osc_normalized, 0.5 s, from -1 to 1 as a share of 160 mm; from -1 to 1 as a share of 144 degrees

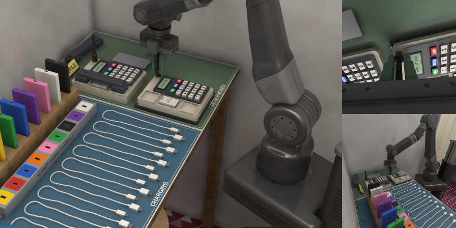R 523 31 64, 0 0 -100, -97 -23 0, 16. Base. Camera -466 1027 1013, 53 -57 -63, -71 -70 3

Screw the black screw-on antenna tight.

[0.003, 0.001, -0.006, 0.000, 0.000, -0.431, 0.81, 0.000, 0.000, 0.000]
